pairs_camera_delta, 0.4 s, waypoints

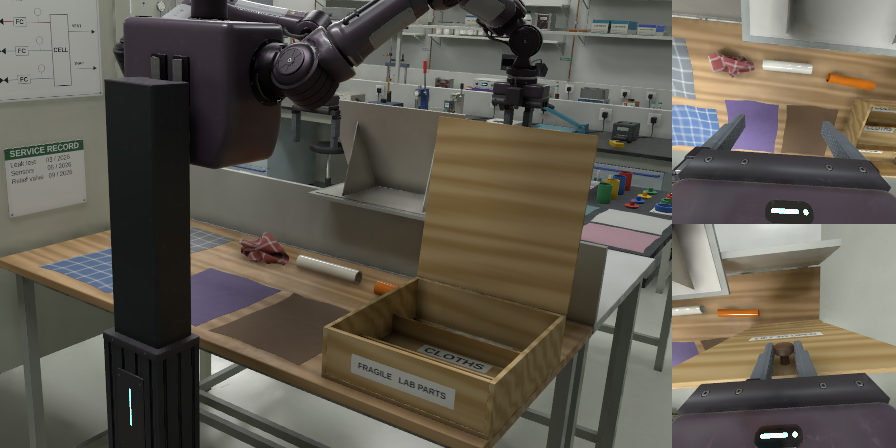R 394 -187 1570, -3 95 30, 82 20 -54, 28. L -54 -215 1840, -5 96 28, 82 19 -54, 110. Base. Camera 1544, 4 -96 -28

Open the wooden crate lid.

R: position x=+21 y=+4 z=+29 rotation rx=-0.9 ry=-0.2 rz=+0.4 grip=-4 | L: position x=+1 y=+0 z=+0 | base forward=+0 left=+0 turn_left=+0.0
